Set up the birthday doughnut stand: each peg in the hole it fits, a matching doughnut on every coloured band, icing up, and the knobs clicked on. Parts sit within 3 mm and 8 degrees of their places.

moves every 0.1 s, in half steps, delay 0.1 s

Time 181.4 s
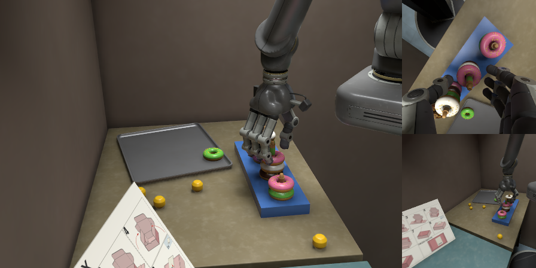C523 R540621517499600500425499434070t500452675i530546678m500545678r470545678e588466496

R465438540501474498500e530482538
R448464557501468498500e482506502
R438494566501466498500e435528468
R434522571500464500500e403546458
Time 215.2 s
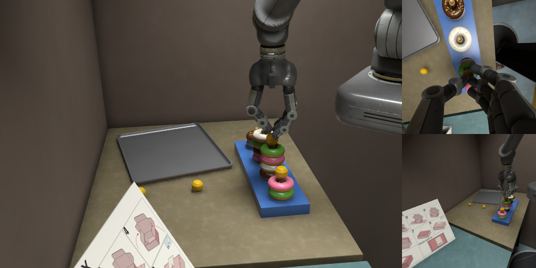C523 R541610516504600501599496483000t500486676i530510678m500507678r470507678e596462506

R500518500t500503499i500498499m500498500r500499500
R500526500t500503498i500498499m500498500r500498499
R501534503t500510495i500495498m500494499r500494498
R502538501t500518491i500491496m500490497r500491496
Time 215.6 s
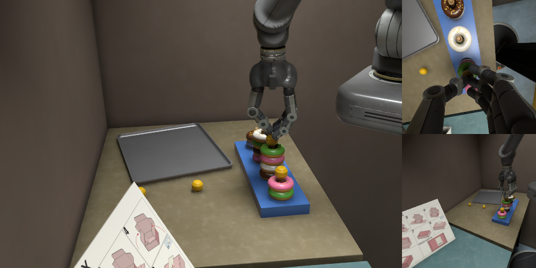C523 R541612516503600501599497483000t500487675i530506677m500508676r470505677e594462505

R503542499t500517493i500493497
R504544501t500513495i500498499m500491500r500497499
R504542500t500508498i500503501m500492501r500502501
Rt500504499i500505502m500493502r500505502
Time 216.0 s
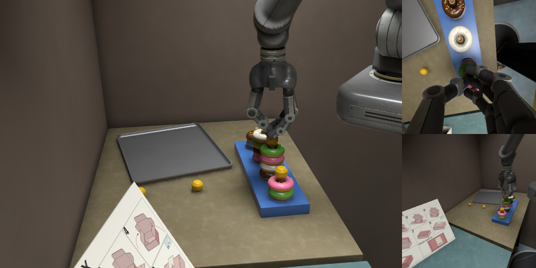C523 R540612516503600500599497483000t500489674i530501675m500510675r470499675e594462505

hold
R504538500t500503500
R502524501t500504500e482508476
R502506501r500501501e497504480
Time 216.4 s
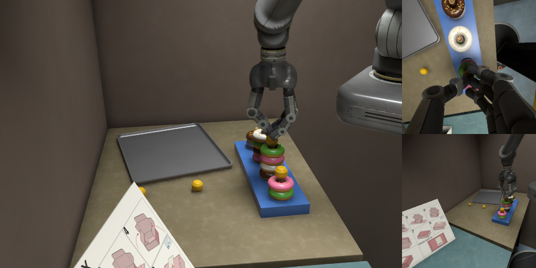C523 R541612516503600500599497483000t500488675i530505677m500508675r470503676e595463505

R500498500m500495502
R500494500i500501501m500496501
R500494500t500500499i500506501m500501501r500505501
R500494500t500491500i500514501m500509500r500514501
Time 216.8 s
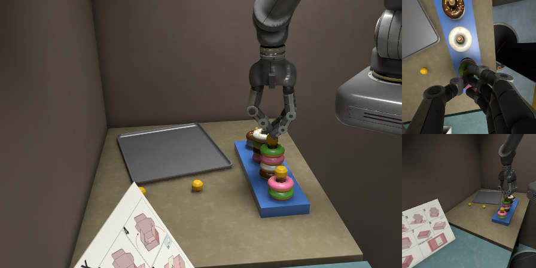C523 R541610516504600501598496483000t500488676i530506677m500508678r470505677e596462505

Rt500486500i500516501m500512500r500515500
Rt500487500i500515500m500515499r500516500
R500502500i500509500m500511500r500511500
R500504500i500505500
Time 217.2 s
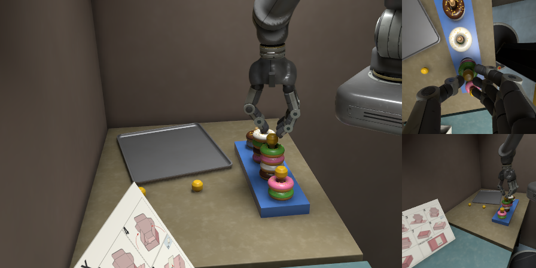C523 R540610516504600501598497483023t500475676i530523678m500522678r470522678e597462505

hold
R502504501
R502508501
R500512500
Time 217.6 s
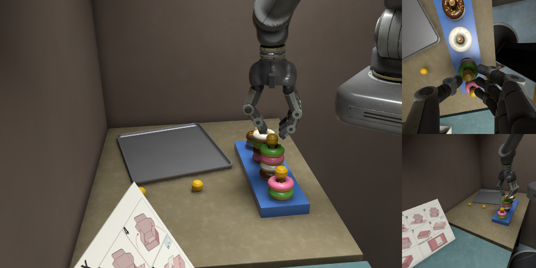C523 R541611516504600501598496483027t500474676i530524678m500524678r470525678e596462504

R498518499
R500524500
R502524501
R500520500t500504500i500496500m500496500r500496500
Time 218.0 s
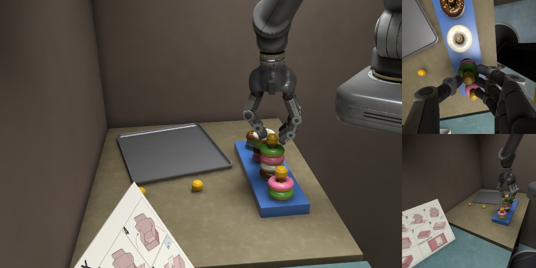C523 R541616516504600501598496483028t500473676i530524678m500524678r470525678e591464500

R499512502t500500501m500495500
R497506501i500496500m500499500r500496500
Rt500499500i500496500m500501500r500496500
Rt500505498i500500499m500498499r500500499
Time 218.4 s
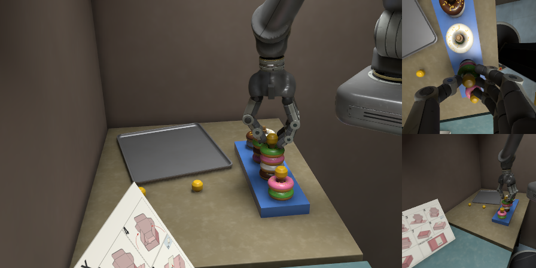C523 R540617516504600501598496483028t500473677i530520678m500524679r470521678e589465499

R500502500t500508498i500499500m500496499r500499500
R500500500t500508497i500499499m500494498r500499499
R500494500t500507498
R500490500m500493498
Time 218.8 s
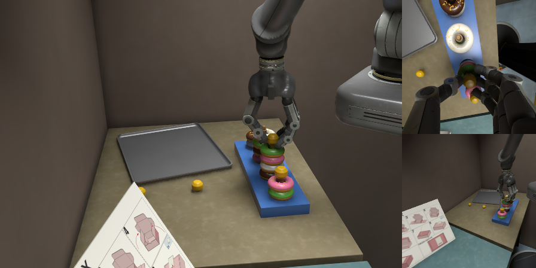C523 R540617516504600501598496483025t500476675i530519677m500524678r470520677e589465499

R500490500
Rm500492498
hold
hold
hold
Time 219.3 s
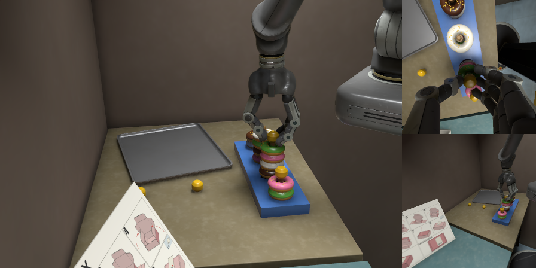C523 R540616516504600501598496483025t500476675i530519677m500525678r470519677e590464500

R500504500
R500508500t500504499m500494499
R502508501t500501500m500498500
R502504501t500499500i500501500m500501500r500501500
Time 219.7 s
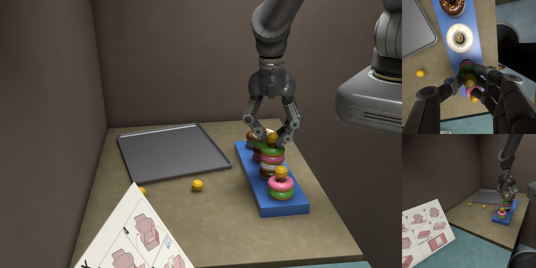C523 R540617516504600501598496483026t500476676i530519677m500525679r470519677e589465499

R502502501t500498500i500503500m500502500r500503500
Rt500497500i500504500m500503500r500504500
Rt500496500i500505500m500504500r500505500
Rt500494500i500508501r500507501
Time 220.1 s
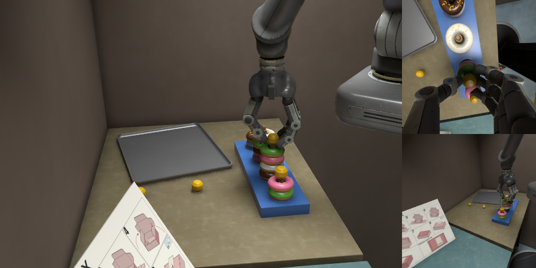C523 R540617516504600501598497483032t500473676i530522677m500528679r470523677e589465499

Ri500507501m500502499r500507501
R500498500
Rt500498500
Ri500502500
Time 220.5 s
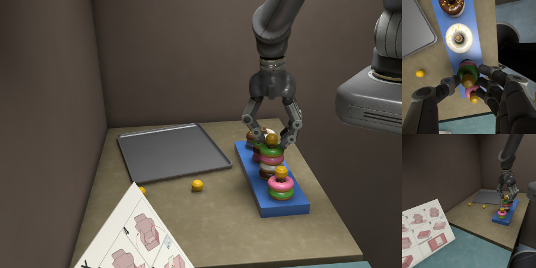C523 R541617516504600501598497483038t500469676i530528678m500530678r470529678e589465499

R500498500t500498500i500502500m500501500r500502500
R500488500
R498474499m500501500
R486458499
R470452499i500501500
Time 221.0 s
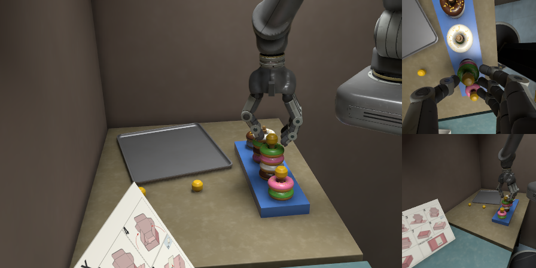C523 R540614516504600501599497483040t500467676i530530678m500530678r470531678e592464501

R448470497500500500500
R425498494
R410526495
R405548495
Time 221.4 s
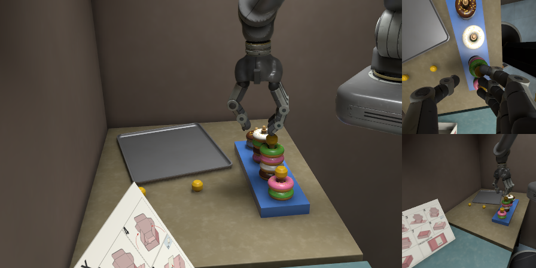C523 R529608516503600501598497483041t500467676i530531678m500531678r470531678e590465499

R412560495499500502500
R413564496
R414566494497500503500
R419568494
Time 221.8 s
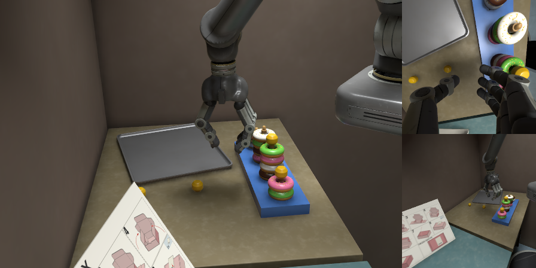C523 R509620515504600501598496483041t500467676i530531678m500531678r470531678e568477490

R431566496
R443562497
R464548499
R485532500
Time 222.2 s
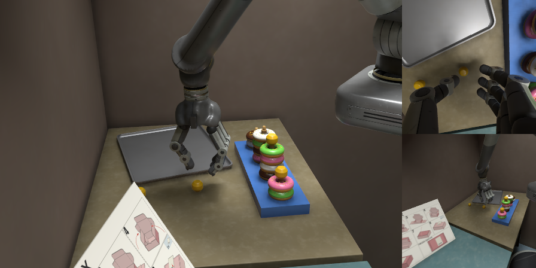C523 R494635514504600500598496483041t500467676i530531678m500531678r470531678e551492488

R497514501
hold
R500500500
hold
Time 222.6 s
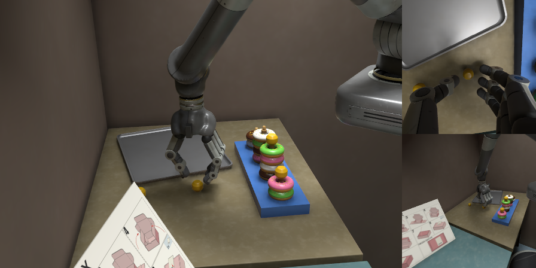C523 R491639514503600499599497483041t500467676i530531678m500531678r470531678e548495488

hold
R500506500
R500516500499500502500
R500530500
R500536500
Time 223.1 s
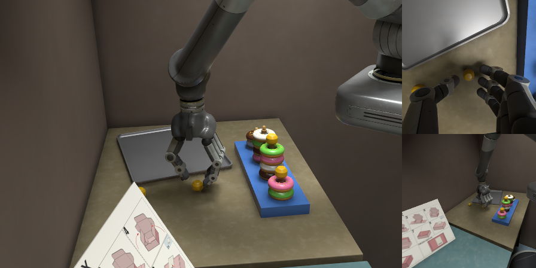C523 R491643514502600499599498483041t500467676i530531678m500531678r470531678e546497489

R500532500
R500522500
R499510502
R499504502
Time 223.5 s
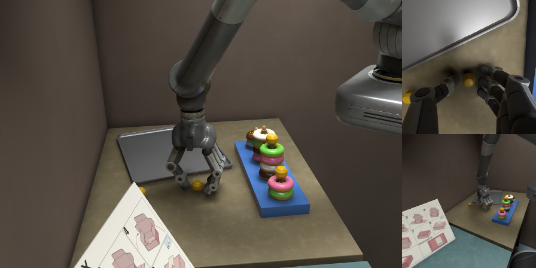C523 R491648514502600499599498483041t500467676i530531678m500531678r470531678e544500489

R500502500
hold
hold
Rt500508500i500492500m500492500r500492500
Rt500512500i500489500m500488500r500489500
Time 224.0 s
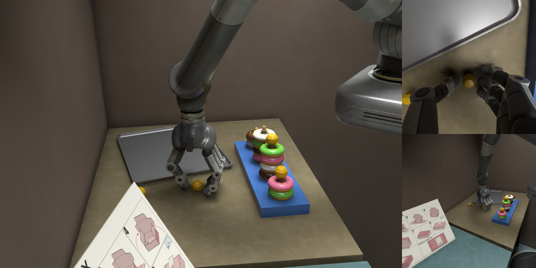C523 R491648514502600499599498483039t500468676i530530678m500530678r470530678e544500489

Rt500512500i500489500m500488500r500489500
Rt500502500i500499500m500499500r500499500
Rt500503498i500501499m500498498r500501499
Rt500505497i500501499m500496497r500501499
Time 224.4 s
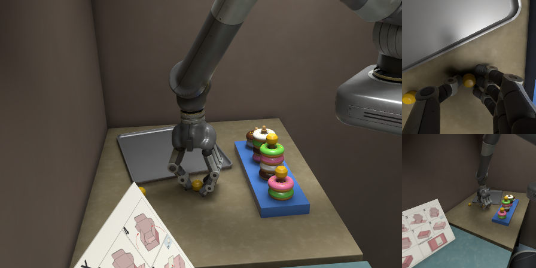C523 R491648514502600499599498483027t500474676i530523678m500524679r470522678e544500489

Rm500496498
Rt500506499i500498500m500494499r500498500
Rt500505499i500498500
Rt500504499
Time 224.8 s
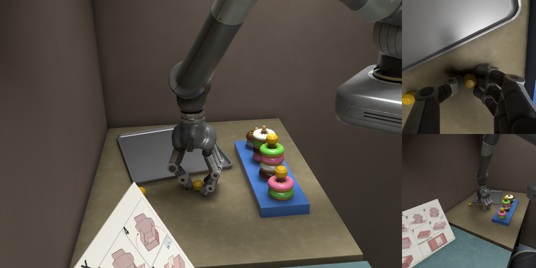C523 R491648514502600499599498483025t500477675i530521677m500525678r470521677e544500489

Rm500493498r500499500
R500494500t500504499i500499500m500492498r500499500
R500486500
R507470505
R517454511
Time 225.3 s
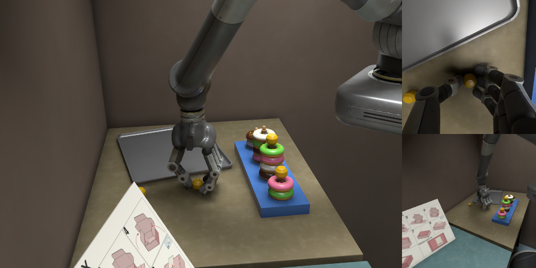C523 R491646514502600499599498483025t500476675i530520677m500524678r470520677e545498489

R534442518
R552436527
R562436535
R566438539501502498500
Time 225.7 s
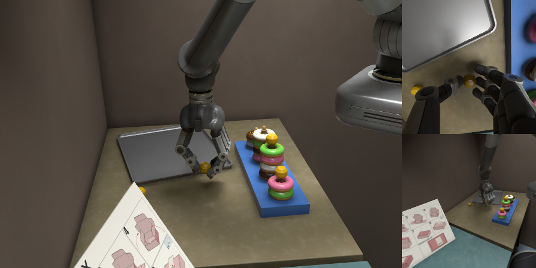C523 R500633518501600499599498483025t500476675i530520677m500524678r470520677e556485492

R568442540
R569444538
R570446540
R572448541
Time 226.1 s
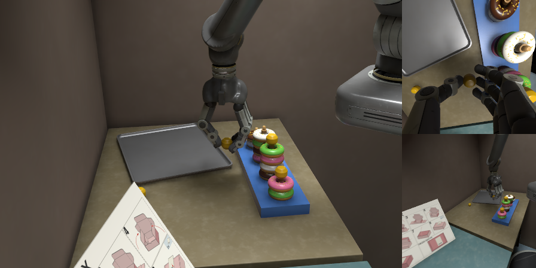C523 R515620527501600499598498482025t500476675i530520677m500524678r470520677e571473498

R572450541
R572454541
R566468539
R554484532
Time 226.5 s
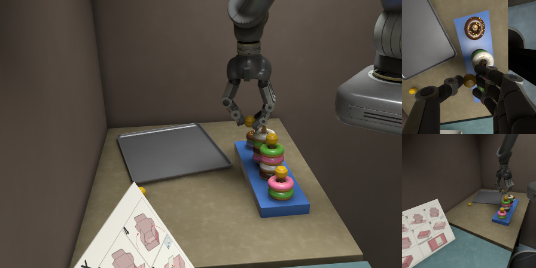C523 R531610536501600499598498482025t500476675i530520677m500524678r470520677e587464506

R536500523
R519512512
R507514505503500499500
hold
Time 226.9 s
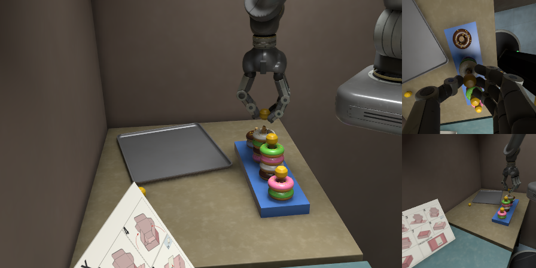C523 R538610540502600499598498482025t500476675i530520677m500524678r470520677e589464508

R500502500
hold
hold
hold
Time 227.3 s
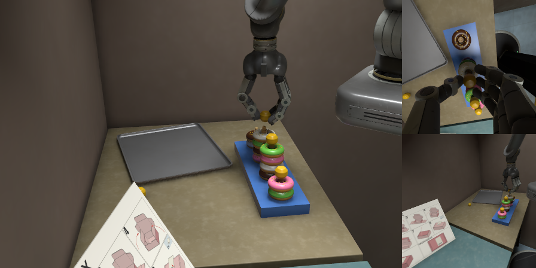C523 R538611540502600500598498482025t500476675i530520677m500524678r470520677e588464508

hold
R497508501
R496516500499500497500
R496518500
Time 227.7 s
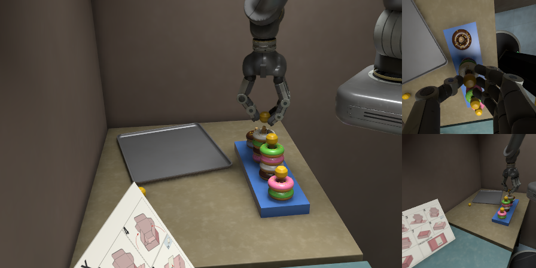C523 R538613540503600500598497482025t500476675i530520677m500524678r470520677e585465507

R497518501
R501518503
R500518500t500503499m500494498
Rt500501500m500498500
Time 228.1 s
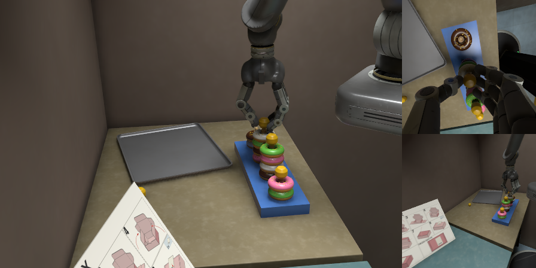C523 R538616540503600499598497482025t500476675i530520677m500524678r470520677e582466506

R500504500t500499500i500501500m500501500r500501500
R502502501t500498500i500503500m500502500r500503500
Rt500496500i500504500m500503500r500504500
Rt500496500i500505500m500504500r500505500
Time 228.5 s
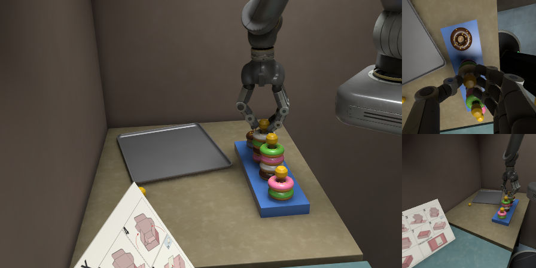C523 R538617540503600499598497482028t500475676i530522677m500526679r470521677e580467506

Rm500503500r500504500
Rt500497500i500503501m500501500r500504501
Ri500503501
R502498501r500502501
R502494501
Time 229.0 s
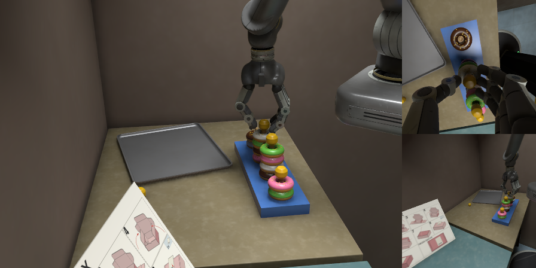C523 R538617540503600499598497482035t500470676i530527678m500529679r470527678e580467506

R502488501t500504500i500496500m500494499r500496500
R502482501r500495500
R501478498t500504500i500495500m500494499r500495500
R500480500t500504500i500496500m500495500r500495500
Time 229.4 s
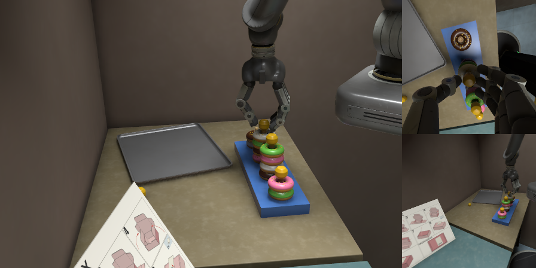C523 R538615540503600499598497482029t500472676i530525678m500525678r470524678e583466507

R500486500t500504500i500496500m500496500r500495500
R500490500t500504500i500496500m500496500r500495500
R500492500t500504500i500496500m500495500r500495500
R500494500t500504500i500496500r500495500
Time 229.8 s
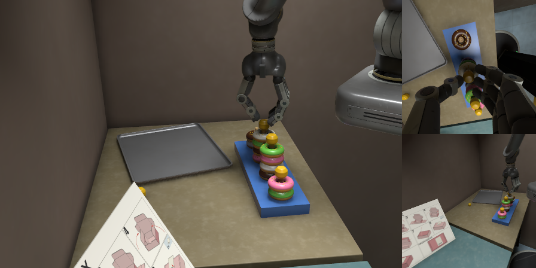C523 R538611540503600499598497482020t500477676i530520678m500520678r470519678e587464508

R500496500t500504500i500496500m500496500r500495500
Rt500504500i500495500m500495500r500495500
R500498500t500504500i500495500m500495500r500495500
Rt500504500i500495500m500495500r500495500
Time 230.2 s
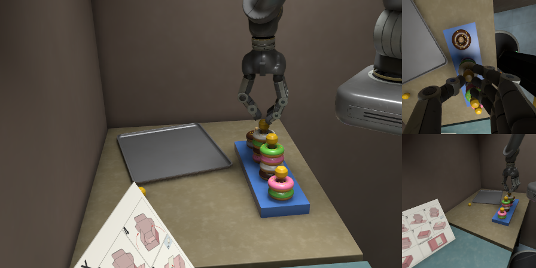C523 R538611540503600499598497482011t500481676i530516678m500515678r470513678e588464508

R500500500t500504500i500495500m500495500r500495500
R500502500t500504500i500495500m500495500
R500504500t500504500i500495500m500496500
R500510500t500504500m500497500
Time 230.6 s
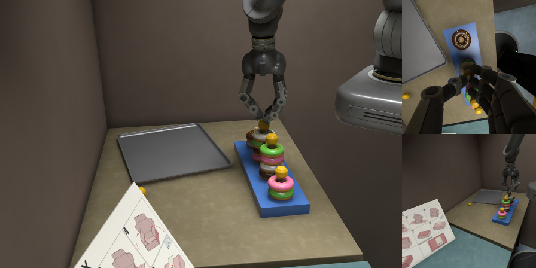C523 R538611540503600499598497482000t500486676i530509678m500509678r470507678e588464508

R502516501t500504500m500501500
R502524501t500501501m500499500
R503532499t500502499i500498499m500494498r500497499
R503536499
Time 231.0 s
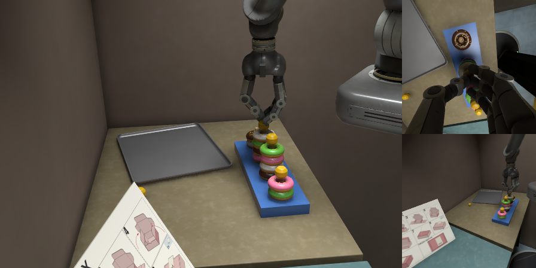C523 R538612540503600500598497482000t500490674i530506678m500513679r470507678e586464507

R505542498
hold
hold
hold
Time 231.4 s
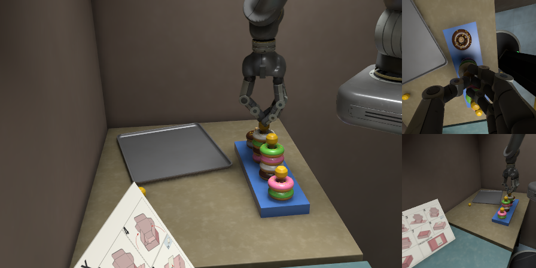C523 R538612540502600499598498482001t500490672i530505677m500515678r470504677e585465507

R503520499
R503504499
R502496501
R502490501
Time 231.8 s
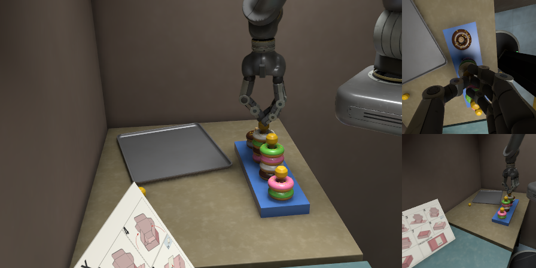C523 R538611540503600499598497482000t500489674i530505677m500511679r470504677e587464508

R500490500t500498500i500505500m500499498r500505500
R498494499t500490501i500513501m500509499r500514501
Rt500485502i500516501m500513500r500519501
Rt500486502i500516501m500514501r500516501
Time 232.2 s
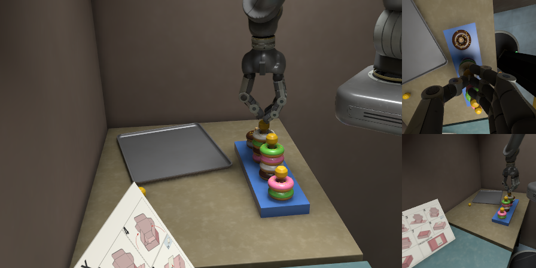C523 R538610540503600499598497482005t500485675i530512678m500513678r470512678e588464508

Rm500509500
R502502501t500495500i500505500
R500504500
R500504500m500501500
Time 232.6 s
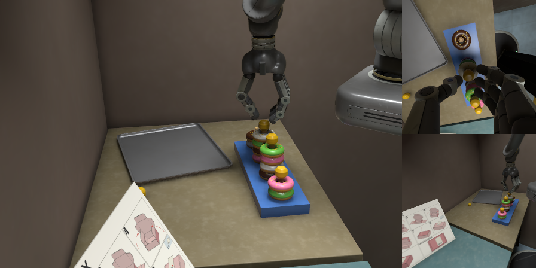C523 R538610540503600499598497482027t500474676i530524678m500524678r470524678e588464508

R500506500
R502512501
R500520500
R500524500
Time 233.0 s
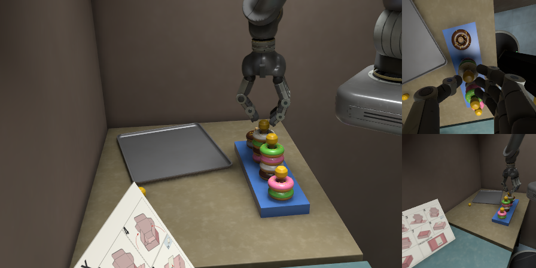C523 R538613540503600499598497482028t500473676i530524678m500524678r470524678e585465507

R500522500
R500518500t500504500i500496500m500496500r500495500
R500512500t500505500i500495500r500494500
R497508501t500505500m500501500
